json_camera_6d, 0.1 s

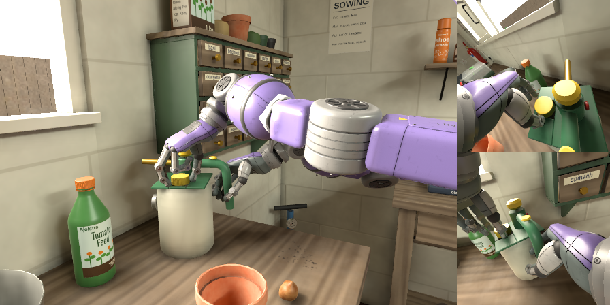R -15 102 733, -52 80 -31, -65 -14 74, 24, tips 15 28 124, 21 66 126, 4 67 125, -13 65 121. L -108 58 676, -10 95 29, 89 -5 46, 46, tips 18 -17 125, 24 -78 126, 7 -79 125, -10 -40 66. Camera 388, -2 -98 -20
{"right": {"position": [-0.015, 0.102, 0.733], "rotation": [-0.548, -0.589, -0.594, -0.655, -0.139, 0.743], "gripper": 0.024, "thumb": [0.015, 0.028, 0.124], "index": [0.021, 0.066, 0.126], "middle": [0.004, 0.067, 0.125], "ring": [-0.013, 0.065, 0.121]}, "left": {"position": [-0.108, 0.058, 0.676], "rotation": [-0.451, -0.305, 0.839, 0.887, -0.047, 0.460], "gripper": 0.046, "thumb": [0.018, -0.017, 0.125], "index": [0.024, -0.078, 0.126], "middle": [0.007, -0.079, 0.125], "ring": [-0.010, -0.040, 0.066]}}

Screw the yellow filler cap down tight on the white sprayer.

{"right": {"position": [-0.015, 0.102, 0.733], "rotation": [-0.549, -0.589, -0.594, -0.655, -0.139, 0.743], "gripper": 0.024, "thumb": [0.015, 0.028, 0.124], "index": [0.021, 0.066, 0.126], "middle": [0.004, 0.066, 0.125], "ring": [-0.013, 0.064, 0.121]}, "left": {"position": [-0.110, 0.054, 0.686], "rotation": [-0.400, -0.286, 0.871, 0.912, -0.035, 0.408], "gripper": 0.045, "thumb": [0.017, -0.017, 0.125], "index": [0.024, -0.078, 0.126], "middle": [0.007, -0.079, 0.125], "ring": [-0.010, -0.040, 0.065]}}
